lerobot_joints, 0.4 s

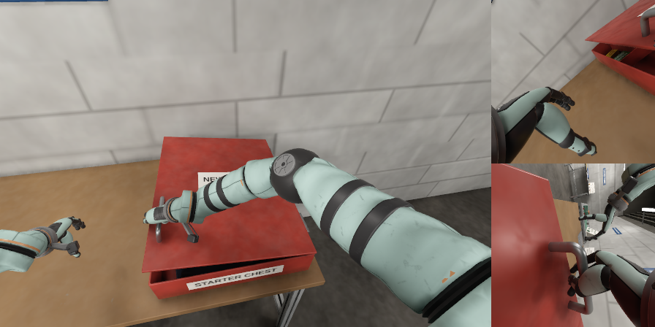R joints 88 5 -116 60 -3 -12 81, 529 160 1004, 57 10 -81, 1 99 13, 0, tips 14 48 97, 16 71 105, 4 29 98. L joints 73 76 -111 103 24 -39 121, 494 374 1011, 14 -3 -99, -98 -16 -13, 71, tips 12 3 105, 18 -81 105, 3 -81 105. Torso joints 429. Base. Head -11 40. Camera 83 -13 1571, 74 -15 -65, -20 -98 0
{"right_j1.pos": 87.8, "right_j2.pos": 4.7, "right_j3.pos": -116.4, "right_j4.pos": 59.9, "right_j5.pos": -3.2, "right_j6.pos": -11.5, "right_j7.pos": 80.5, "right_grip.pos": 0, "right_thumb_x.pos": 14.2, "right_thumb_y.pos": 48.1, "right_thumb_z.pos": 97.2, "right_index_x.pos": 15.8, "right_index_y.pos": 70.7, "right_index_z.pos": 105.4, "right_middle_x.pos": 4.2, "right_middle_y.pos": 29.2, "right_middle_z.pos": 98.4, "left_j1.pos": 73.4, "left_j2.pos": 76.1, "left_j3.pos": -111.4, "left_j4.pos": 103.1, "left_j5.pos": 24.3, "left_j6.pos": -39.0, "left_j7.pos": 120.8, "left_grip.pos": 88, "left_thumb_x.pos": 12.3, "left_thumb_y.pos": 2.5, "left_thumb_z.pos": 104.6, "left_index_x.pos": 17.6, "left_index_y.pos": -80.9, "left_index_z.pos": 105.4, "left_middle_x.pos": 3.4, "left_middle_y.pos": -80.5, "left_middle_z.pos": 105.2, "t1.pos": 429.3, "forward.pos": 0.0, "left.pos": 0.0, "turn_left.pos": 0.0, "pan.pos": -11.4, "tilt.pos": 40.2}

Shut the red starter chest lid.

{"right_j1.pos": 89.2, "right_j2.pos": -0.1, "right_j3.pos": -122.2, "right_j4.pos": 55.9, "right_j5.pos": 1.3, "right_j6.pos": -10.8, "right_j7.pos": 80.9, "right_grip.pos": 0, "right_thumb_x.pos": 12.2, "right_thumb_y.pos": 60.1, "right_thumb_z.pos": 90.3, "right_index_x.pos": 16.7, "right_index_y.pos": 41.1, "right_index_z.pos": 98.3, "right_middle_x.pos": 4.2, "right_middle_y.pos": 28.6, "right_middle_z.pos": 98.3, "left_j1.pos": 73.4, "left_j2.pos": 76.3, "left_j3.pos": -111.3, "left_j4.pos": 103.5, "left_j5.pos": 24.2, "left_j6.pos": -39.2, "left_j7.pos": 120.9, "left_grip.pos": 87, "left_thumb_x.pos": 12.3, "left_thumb_y.pos": 2.4, "left_thumb_z.pos": 104.6, "left_index_x.pos": 17.6, "left_index_y.pos": -81.3, "left_index_z.pos": 105.3, "left_middle_x.pos": 3.4, "left_middle_y.pos": -80.3, "left_middle_z.pos": 105.2, "t1.pos": 429.5, "forward.pos": 0.0, "left.pos": 0.1, "turn_left.pos": 0.0, "pan.pos": -11.4, "tilt.pos": 40.2}
